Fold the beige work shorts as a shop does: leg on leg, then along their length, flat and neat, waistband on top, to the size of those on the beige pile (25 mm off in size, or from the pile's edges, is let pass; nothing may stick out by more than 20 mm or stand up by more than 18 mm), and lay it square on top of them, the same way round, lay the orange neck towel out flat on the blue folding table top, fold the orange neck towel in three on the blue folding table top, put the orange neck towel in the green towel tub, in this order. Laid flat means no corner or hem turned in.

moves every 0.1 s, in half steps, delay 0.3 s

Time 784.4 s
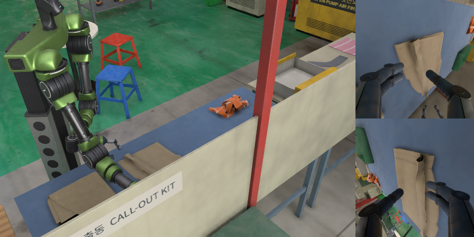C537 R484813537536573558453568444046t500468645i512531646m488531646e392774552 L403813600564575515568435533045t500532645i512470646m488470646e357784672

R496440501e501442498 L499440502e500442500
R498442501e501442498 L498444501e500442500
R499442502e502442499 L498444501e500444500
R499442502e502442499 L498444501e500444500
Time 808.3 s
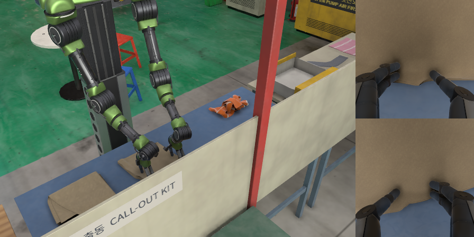C537 R445837577500600499561499420060t500461646i512538647m488538647e398735609 L487837609500600500439500579060t500539645i512462646m488462647e468736663

Lm500499500
Rt500501499m500501500
hold
Rt500505499i500497500m500496500 Lt500496500i500504500m500504500
Rt500505500i500495500m500495500 L499504502t500495500i500505500m500505500
Lt500495500i500505500m500505500
Rt500504500i500495500m500495500 Lt500495500i500505500m500505500
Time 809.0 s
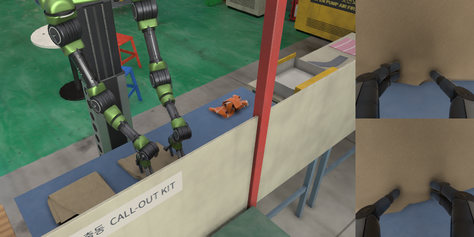C537 R445837577500600499561499420060t500461645i512538646m488538646e398735609 L487837609500600499439500579060t500539645i512462647m488462647e468736663

Rt500505500m500495500 Lt500495500i500505500m500505500
Ri500495500m500495500 L497502505t500495500i500506500m500505500
Rt500505500m500495500 Lt500495500m500505500
R497504503t500504500i500496500m500495500 Lt500495500i500506500m500505500
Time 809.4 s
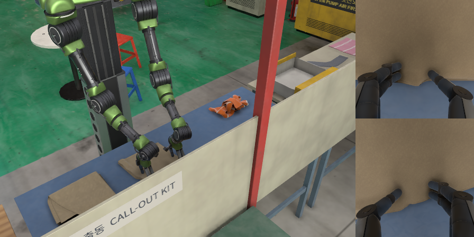C537 R445837577500600499561499420053t500465645i512535646m488535646e398735609 L487837609500600499439501579052t500535646i512466647m488465647e468736663

Rt500504500i500496500m500495500 L499504504t500495500i500506500m500505500
Rt500504500i500496500m500495500 Lt500495500i500506500m500505500
Rt500504500i500496500m500495500 Lt500495500i500506500m500505500
Rt500505500i500496500m500495500 Lt500494500i500506500m500505500
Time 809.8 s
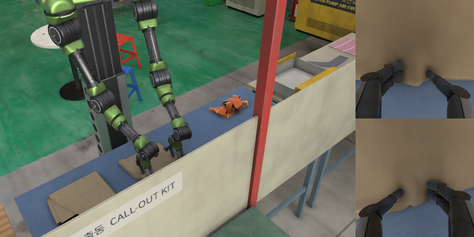C537 R445837577500600499561499420044t500470645i512531646m488531647e398735609 L487837609500600499439501579042t500530646i512471647m488469647e468736663

Ri500496500m500495500 Lt500494500i500506500m500505500
Rt500505500m500495500 Lt500494500i500506500m500505500
Rt500505500i500496501m500495500 Lt500494500i500506500m500505500
Rm500495500 L497502505t500494500i500507500m500505500
